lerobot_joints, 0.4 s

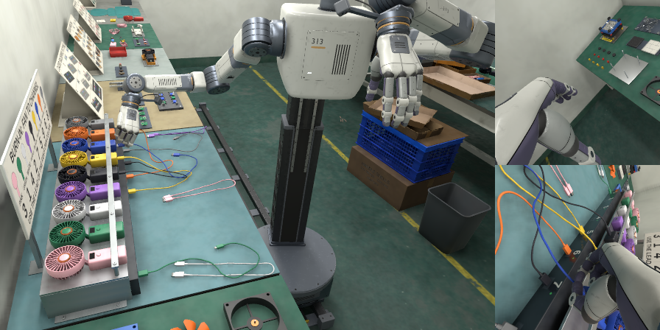R joints -45 20 76 93 80 -73 -98, 84 -685 96, 7 -43 -90, 93 36 -11, 0, tips 18 41 106, 19 52 108, 7 45 63, -10 43 56, -22 42 51. L joints 104 12 -74 81 66 -96 64, 606 -14 498, 0 0 -100, -100 0 0, 96, tips 15 12 123, 21 -106 124, 4 -106 125, -13 -107 122, -28 -104 102. Torso joints 793. Base. Camera 1285 -321 791, -84 6 -54, 4 100 5
{"right_j1.pos": -45.2, "right_j2.pos": 20.1, "right_j3.pos": 76.1, "right_j4.pos": 93.1, "right_j5.pos": 79.6, "right_j6.pos": -72.5, "right_j7.pos": -98.0, "right_grip.pos": 0, "right_thumb_x.pos": 17.9, "right_thumb_y.pos": 40.8, "right_thumb_z.pos": 106.1, "right_index_x.pos": 19.1, "right_index_y.pos": 52.2, "right_index_z.pos": 107.6, "right_middle_x.pos": 6.6, "right_middle_y.pos": 45.4, "right_middle_z.pos": 62.5, "right_ring_x.pos": -10.0, "right_ring_y.pos": 43.3, "right_ring_z.pos": 56.1, "right_little_x.pos": -21.7, "right_little_y.pos": 41.9, "right_little_z.pos": 50.7, "left_j1.pos": 103.6, "left_j2.pos": 12.3, "left_j3.pos": -73.8, "left_j4.pos": 81.2, "left_j5.pos": 65.6, "left_j6.pos": -96.5, "left_j7.pos": 64.3, "left_grip.pos": 100, "left_thumb_x.pos": 15.1, "left_thumb_y.pos": 12.0, "left_thumb_z.pos": 123.1, "left_index_x.pos": 21.1, "left_index_y.pos": -105.7, "left_index_z.pos": 124.2, "left_middle_x.pos": 4.0, "left_middle_y.pos": -106.2, "left_middle_z.pos": 125.3, "left_ring_x.pos": -12.5, "left_ring_y.pos": -106.9, "left_ring_z.pos": 121.6, "left_little_x.pos": -28.1, "left_little_y.pos": -104.4, "left_little_z.pos": 102.2, "t1.pos": 792.7, "forward.pos": 0.0, "left.pos": 0.0, "turn_left.pos": 0.0}

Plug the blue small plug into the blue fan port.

{"right_j1.pos": -40.1, "right_j2.pos": 19.8, "right_j3.pos": 81.5, "right_j4.pos": 81.4, "right_j5.pos": 94.6, "right_j6.pos": -77.0, "right_j7.pos": -109.2, "right_grip.pos": 0, "right_thumb_x.pos": 18.5, "right_thumb_y.pos": 49.2, "right_thumb_z.pos": 101.2, "right_index_x.pos": 20.7, "right_index_y.pos": 43.9, "right_index_z.pos": 102.7, "right_middle_x.pos": 6.5, "right_middle_y.pos": 45.5, "right_middle_z.pos": 62.7, "right_ring_x.pos": -10.2, "right_ring_y.pos": 42.7, "right_ring_z.pos": 55.9, "right_little_x.pos": -21.6, "right_little_y.pos": 41.6, "right_little_z.pos": 51.2, "left_j1.pos": 103.6, "left_j2.pos": 12.0, "left_j3.pos": -73.9, "left_j4.pos": 80.9, "left_j5.pos": 65.6, "left_j6.pos": -96.5, "left_j7.pos": 64.3, "left_grip.pos": 100, "left_thumb_x.pos": 15.1, "left_thumb_y.pos": 12.0, "left_thumb_z.pos": 123.1, "left_index_x.pos": 21.1, "left_index_y.pos": -105.7, "left_index_z.pos": 124.2, "left_middle_x.pos": 4.0, "left_middle_y.pos": -106.2, "left_middle_z.pos": 125.3, "left_ring_x.pos": -12.5, "left_ring_y.pos": -106.9, "left_ring_z.pos": 121.6, "left_little_x.pos": -28.1, "left_little_y.pos": -104.4, "left_little_z.pos": 102.2, "t1.pos": 792.7, "forward.pos": 0.0, "left.pos": 0.0, "turn_left.pos": 0.0}
